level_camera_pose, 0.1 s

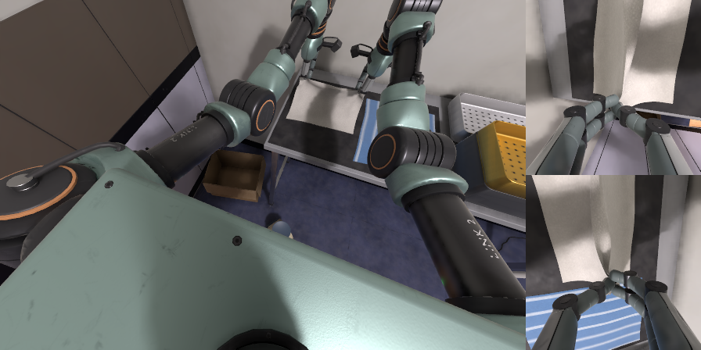R 325 401 522, 8 97 22, 37 -23 90, 0, tips 0 -7 143, 12 3 144, -12 4 144. L 148 398 597, 9 97 21, -36 23 -90, 0, tips 0 6 145, 12 -1 146, -12 -2 146. Base. Camera 1313, -1 89 45, 100 2 0
R581600380508597522537477590000t500500500i500500500m500500500 L537600399509597521464523410000t500500500i500500500m500500500 B500500500

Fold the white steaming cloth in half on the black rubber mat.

R584591387509595531538468587000t500521487i500484491m500484491 L540591405512595530464532413000t500473483i500520488m500521488
